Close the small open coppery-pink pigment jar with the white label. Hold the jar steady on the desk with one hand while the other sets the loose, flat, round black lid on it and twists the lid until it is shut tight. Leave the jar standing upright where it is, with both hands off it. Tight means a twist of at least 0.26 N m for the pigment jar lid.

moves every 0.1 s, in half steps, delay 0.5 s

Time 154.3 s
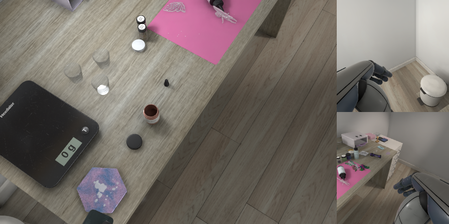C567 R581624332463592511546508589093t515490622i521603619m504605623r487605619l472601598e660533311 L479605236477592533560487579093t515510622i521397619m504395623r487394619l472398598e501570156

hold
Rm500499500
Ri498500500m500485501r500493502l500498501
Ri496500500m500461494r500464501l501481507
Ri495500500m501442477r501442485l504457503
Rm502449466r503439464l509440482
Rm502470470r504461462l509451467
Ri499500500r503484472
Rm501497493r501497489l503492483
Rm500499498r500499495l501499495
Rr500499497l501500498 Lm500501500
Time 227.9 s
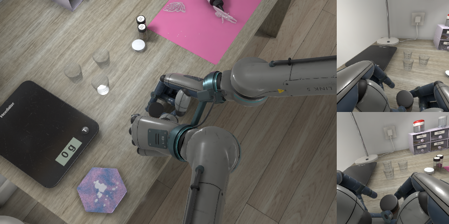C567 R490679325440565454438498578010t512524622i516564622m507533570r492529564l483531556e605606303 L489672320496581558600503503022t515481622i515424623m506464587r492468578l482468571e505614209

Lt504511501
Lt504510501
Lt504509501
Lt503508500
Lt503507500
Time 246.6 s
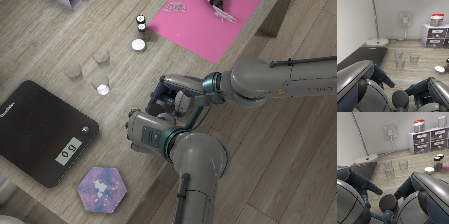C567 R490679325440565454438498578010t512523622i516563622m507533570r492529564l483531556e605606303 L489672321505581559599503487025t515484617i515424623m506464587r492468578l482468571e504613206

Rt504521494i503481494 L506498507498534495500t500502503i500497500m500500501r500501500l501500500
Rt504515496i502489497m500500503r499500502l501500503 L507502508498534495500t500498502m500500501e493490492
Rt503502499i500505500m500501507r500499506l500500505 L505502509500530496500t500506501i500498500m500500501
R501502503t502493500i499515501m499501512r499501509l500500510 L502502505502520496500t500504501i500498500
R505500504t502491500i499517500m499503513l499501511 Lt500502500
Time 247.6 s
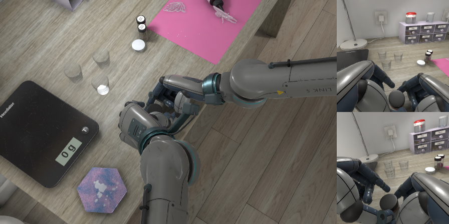C567 R490679324440565454438498578014t514522621i516569623m507533577r492528570l483531561e605606303 L490671323527581552590499456025t515484622i515424623m506464587r492469578l482468570e500609203

Rt500504500 Lt500499500
Ri500499500
Ri500498500
hold
Rt500496500
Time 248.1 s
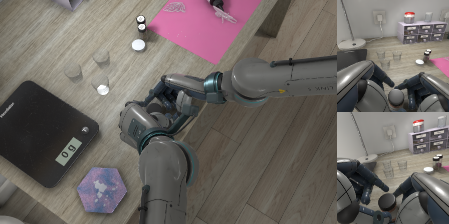C567 R491679325440566454438498578029t515514622i515581623m506536586r492531577l481532570e605606304 L490671323528581552589498455027t515485622i515421623m506464587r492469578l482468570e500609203

hold
Ri500499500
Rt500503500i500501500l501500500
Rt500510499i500495500m500499497r500499497l501500498
Rt500505500i500499500m500501500r500499500l501500500
Rm500500501
Rt500502500i500493499r500500501 Lt500501500
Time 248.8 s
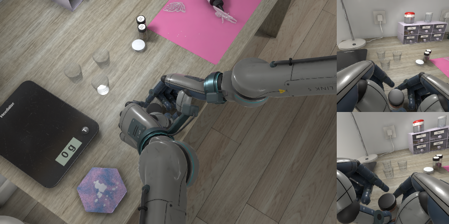C567 R491679325440566454438498578027t515515622i515578623m506536587r491532578l481532570e605606304 L491671323528581552589498455026t515484622i515421623m506464587r492469578l482468570e500609203

Ri500491500
Rt500504500i500494500 Lt500502500
Rt500504500i500497500
Rt500504500i500495499
Rt500501500i500498500
Rt501508498i501492499m500500498r500500498l501500500 Lt499503500
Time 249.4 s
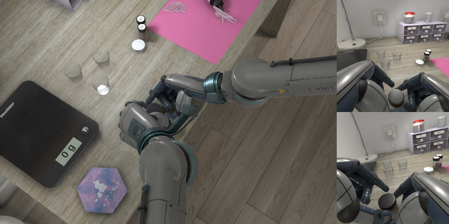C567 R491679325440566454438498578020t515520622i515575623m506536587r491531578l482532570e605606304 L490671323528581552589498455025t515483622i515421623m506464587r492469578l482468570e500609203

Rt502515496i502485497m500498496r500499496l501499497
Rt502520494i503481495m500498496l502499496
Rm500498496r500499496 Lt499504500
Rt502520494i503482495m500498496r500499496l502500496
Ri502482496m500498496r500499496l501499496
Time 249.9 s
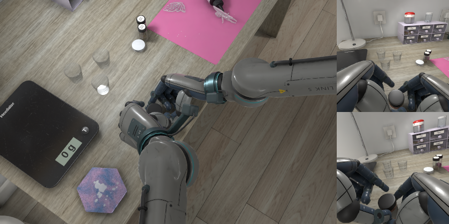C567 R491679325440566454438498578015t515522622i515568623m506536587r491531578l482532570e606606304 L490671323528581552589498455025t515483622i515421623m506464587r492469578l482468570e500609203

Rt503519495m500499496r500499496l501499496
Rt502516496i501484497m500499496r500499496l501499496
Rm500499496r500499496
Rm500499496r500499496l500500498
Rm500499496r500499496l500501498
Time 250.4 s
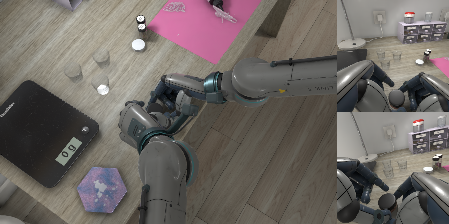C567 R491679325440566454438498578011t515524622i516566623m506534582r491530574l483531565e606606304 L490671323528581552589498455026t515483621i515421623m506464587r492469578l482468570e500609203

hold
Ri502486497m500500497r500500496l500501499
hold
hold
Rm500501498r500501498l501500500 Lt499502500
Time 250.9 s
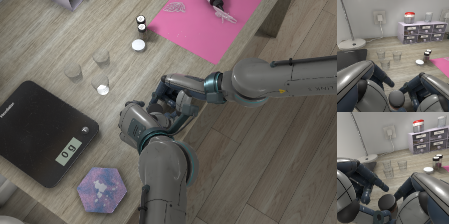C567 R491679325440565454438498578011t515522622i515565623m507532574r492528568l483530559e606606304 L490671323528581552589498455026t515484621i515421623m506464587r492469578l482468570e500609203

hold
Lt499501500
hold
hold
Rt503518495r500500498
hold
Lt499501500
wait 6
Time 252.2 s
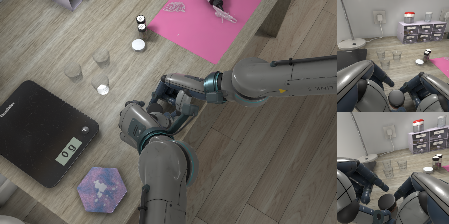C567 R491679325440565454438498578011t515522622i515565623m507533570r492528564l483531556e606606304 L491671323528581552589498455025t515483621i515421623m506464587r492469578l482468570e500609203

hold
hold
hold
Lt499501500
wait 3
Lt499500500
hold
hold
Rt501519495 L502500501500496500500i500497500
Rt502527491i503478494l500500501 L505502498501478507500t500498501i500500499
Rt503531488i504473491 L508502497504460511500
Rt504532488i505473491 L508500497503454508500i500502500
Rt505534486i502469488 L506502501501458503500t500499500i500504500r500500499e518522526
Rt509532487i497468487 L504504502500472500500t501491498i501513499m500501497r500500497l500500498
L504508502500484500500t501498500i500505500m500500499r500500499l500499500
L502510501500492500500t501492498i501510499m500501497r500501497l501500498
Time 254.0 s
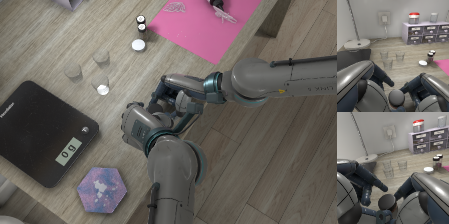C567 R491679325440566454438498578011t514523622i516564623m507533570r492528564l483531556e605606304 L491671323520581555594501465023t515480621i515421623m506464587r492469578l482468570e501610203

L500508500t500501500i499501500m500499501r500500501l500500502
Lt501489498i501513498m500500499r500500498l501500499
L500506500t502478493i503525494m500501496r500501496l501501497
Lt503472489i504531490
L500506500500502500500m500502496r500501496l502501496
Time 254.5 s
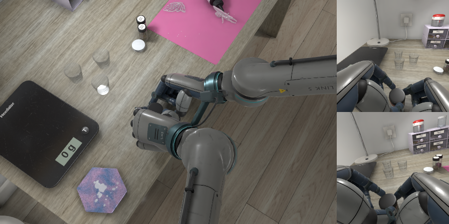C567 R491679325440565454438498578009t514525622i516566623m507533570r492528564l483531556e606606304 L491672323503581559600503491013t515474621i516428623m506465585r492469577l482468569e505614208

Lt503471488i505532490m500501496r500501496l502500496
L499504502498502499500m500501496r500501496
L499504502498502499500m500501496r500501496l501500496
L499506502500508500500t502472488m500501496r500501496l500501496
R498500499 L497506501501528503500t502471488m500501496r500501496l500500497
L493506501500552504500m500501496r500501496l500500498
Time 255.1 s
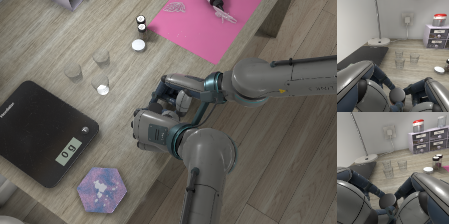C567 R491679325440566454438498578009t515525622i515566623m507533570r492528564l483531556e606606304 L491672322502580559600503491009t516473621i515431622m506466581r492470573l483469565e505615208

L493508501500566504500m500501496r500500496l500499498
L494508504501572503500
Ri505469488 L494504504501564503500t498471488m500500497
L495502502504542502500
L497504501502528501500t496472488r500499498
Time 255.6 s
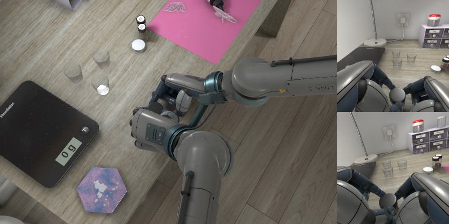C567 R491679325440566454438498578009t516525622i515565623m507533570r492528564l483531556e605606304 L491672323507580559598504482009t516472621i515431623m507467575r492472568l483470559e504614206

Rt500533486 L499504502502522501500
L501502503502522501500t494471487
L506504505502522501500
L502504505501520503500
L496502500499514502500
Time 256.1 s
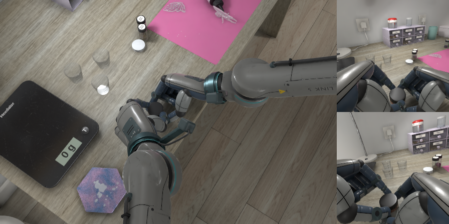C567 R491679325440566454438498579009t519524622i517564623m507533570r492528564l483531556e605606304 L491673323534580548575507435008t520473621i515431623m507468570r492472565l483469557e498603204

L496502500
hold
hold
Rt499530488i503472490 L502500501t497482493i503519495
Rt498527490i502475492 L502500501502500501500t499497499i500503499r500500499
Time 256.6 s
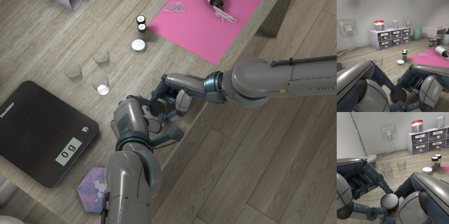C567 R491679325440565454439498579009t519524622i517564623m507533570r492528564l483531556e606606304 L491673323542580543562509422008t518472621i515432623m507468570r492471564l483469556e496589214

Rt498525491i502478493 Lt500502500i500498500r500500501
Rt499523492i504479494 L504502500500498500500t500503500i500496500r499500500
Rt499522492i503480494 L509502504498494499500t499507500i500493501m500500503r500500502l500500502
Rt501521493i503481495 L506500501498488499500t498507500i500492500r500501505l500501505
Rt502520494 L502498496498484499500t498507501i500492500m500498511r499499509l500500505
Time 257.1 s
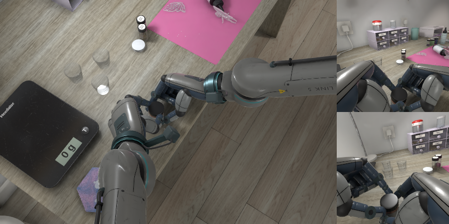C567 R491679325440565454439499579009t519524622i517564623m507533570r492528564l483531556e605606304 L490673323543580541560508421008t518473621i515432623m507468570r492471564l483469556e497585217

Rt503520494i503482495 L494498493498484499500t498507501i500494499m500498507l500499507
L497498496501482498500t498507501i500501500m500499508r499498507l500499507
Rt503520494i502483496 L504498497499470497500i500503500m500499506r500498505l499499507
Rt502514497i501490498 L506498496497458496500t499505501r500499503l500500503
Rt503516496i502488497 L505496498499450497500i500502500r500499502l500499502
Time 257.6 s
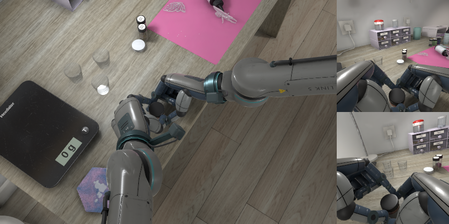C567 R491679325440565454438499578009t514524621i515564622m507533570r492528564l483531556e606606304 L492673324541580543564508424016t516477621i515425623m507468572r492471566l483469558e496593210

Rt503518495i502486497 L506498501499444497500m499499503l500499503
Rt503521494i502484496 L508500502499444497500t502504501m499499502l500499502e525534518
Rt503520494 L511500501501452498500m500499502
L510502502501464498500t503503501m500498501l500500501
Rt504519494 L507504503500480500500t504503501
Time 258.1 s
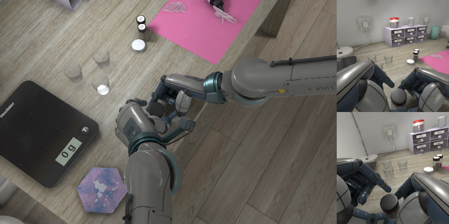C567 R491679325440565454438498578010t514523622i515564622m507533570r492528564l483531556e606606304 L491672322531581550581505442022t513481621i515423623m507466583r491469577l482468568e499607202

Lm500499501
hold
hold
Rt503514497i502489498 Lt502504501
Rt501504499i501497499r500500499
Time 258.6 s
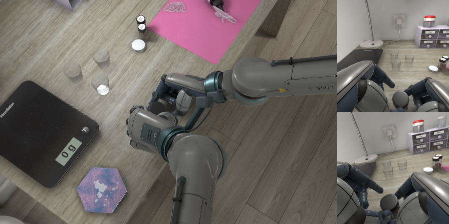C567 R491679325440565454438498578010t513524622i515564622m507533570r492528564l483531556e605606304 L490671322508580559598504482022t513481622i515424623m506465586r491468578l482467570e504614205

Rt500499500i500501500r500500501l500500501
Rt500497500i499503500r499500500l500500499 Lt501504500
Rt500496500i499507500m500500501r500500501l500500501
Rt501491500i499514500m500502505r500500504l500500502
Rt502491500i500511500m500501510r500502509l500500509
Rt503492500i500506500m500500509 Lt499502500
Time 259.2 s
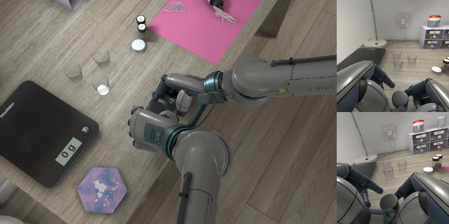C567 R491679325440565454438498578010t514523622i516565623m507533570r492528564l483531556e605606304 L491671322505581559599504486022t516481622i515424623m506464587r491468578l482468570e504614206

Rm500502509r499502508l500501510 Lt499500500
Rt502498500m500502507r499501503l500501503
Rt501500500m500503505r500501503l500501502 Lt499499500
Rt501501500l500501502 Lt499498500
Rt500502500m499501502l500501504
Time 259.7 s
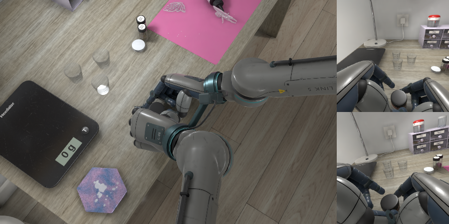C567 R491679325440565454438498578026t514514622i515577623m507534575r492529569l483531559e605606304 L491671322506581559599504485025t516484622i515424623m506464587r491468578l482468570e504614206

Rt500503500r500500501 L500500500
Rt499503500 Lt500499500
hold
hold
hold
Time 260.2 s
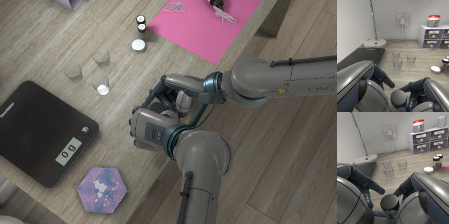C567 R491679325440565454438498578032t516511622i515578623m507536586r492531577l482532568e605606304 L491671322506581559599504485024t515482622i515424623m506464587r491468578l482468570e504614206

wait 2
R502500501
R505500504 L501500503500502500500
R506500505t500501500 L503500504500504500500
R505500504t500503500
hold
R500500500
Rt500503500
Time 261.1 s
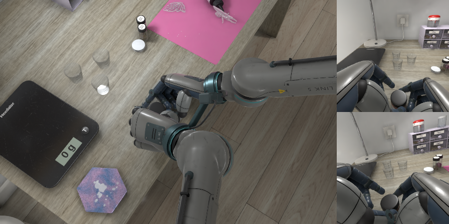C567 R491679325440566454438498578028t515514622i515578623m506536587r492531578l482532570e605606304 L491671323506581559599504486023t515481622i515424623m506464587r491468578l482468570e504614206

hold
Rt500503500
hold
hold
Rt500503500
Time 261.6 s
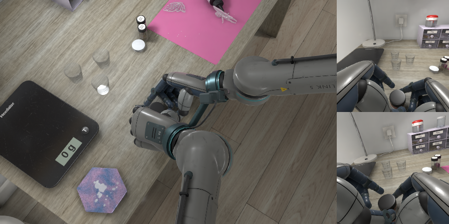C567 R492679326440566454438498578026t515517622i515578623m506536587r492531578l482532570e606606305 L491671323507581559599504484023t515481622i515424623m506464587r491468578l482468570e504614206

Ri500504500
Rt500503500
Rt500504500i500504500
Ri500504500
Rt500504500 Lt499501499
hold
Rt500503500
Rt500503500 Lt498503500
Rt500503500
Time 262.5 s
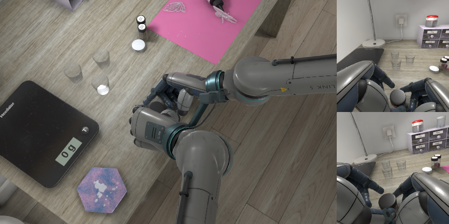C567 R492679326440566454438498578022t515522622i515582623m506537587r492531578l482532570e606606305 L491671323507581559599504484022t516480622i515424623m506464587r491468578l482468570e504614207

Rt500503500
Rt500503500 Lt498504501
Rt500504500
hold
Rt500504499 Lt498505501
Rt500505499
hold
Lt497506501
hold
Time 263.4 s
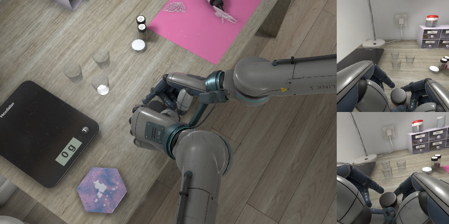C567 R492679326440566454438498578020t515525623i515584623m506537587r492531578l482532570e606606305 L491671323506581559599504484021t516479622i515424623m506464587r491468578l482468570e504614207

hold
Rt502501499i500498500 Lt497506500
Rt502507498i500491501m501499497r500499497l500500499
Rt501503500i500496500m501500500r500500499l500500501
Rt501502501i500497500
Rt501502501i500501500m500500501 Lt497506500
Rt501504500
Rt501506500i499499500
